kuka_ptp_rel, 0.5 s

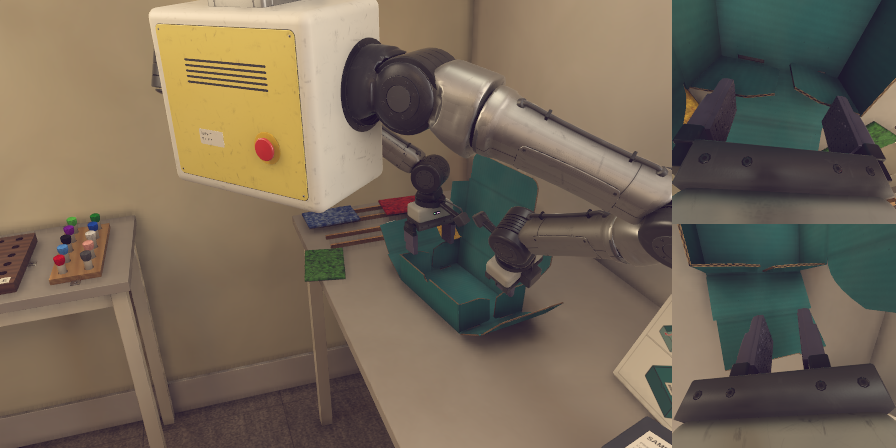R joints -2 75 -53 135 4 -47 11, 289 -305 946, 52 18 -84, 82 -38 43, 29. L joints 71 3 -117 77 76 -60 -37, 459 -47 884, 0 0 -100, -87 50 0, 90. Torso joints 502. Base. Camera -692 -619 1565, 72 53 -44, 57 -82 -6

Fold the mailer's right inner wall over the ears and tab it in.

R: PTP_REL {A1 -4.88, A2 7.67, A3 6.31, A4 -2.62, A5 20.08, A6 6.69, A7 34.94}
L: GRIP(90.0)
